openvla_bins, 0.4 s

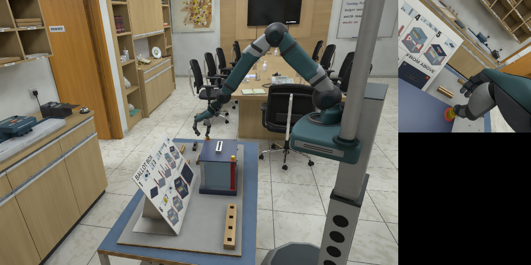R 18 7 1390, 5 91 41, -94 -9 33, 30, tips 15 25 124, 22 69 125, 4 70 126. Base. Camera 807, -4 -91 -41

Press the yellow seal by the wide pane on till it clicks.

129 128 129 128 128 129 90 127 126 129 128 128 128 128 128 128 128 128 128
